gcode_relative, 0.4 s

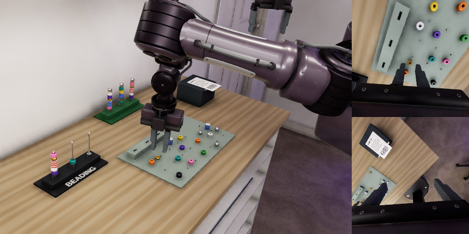R 555 -230 1209, 0 0 -100, -43 -91 0, 110. L 480 258 930, 0 0 -100, -79 -61 0, 23. Base. Camera -205 831 1509, 65 -59 -47, -62 -77 11

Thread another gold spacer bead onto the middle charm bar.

T2 G91 G1 X0.8 Y1.1 Z0.1
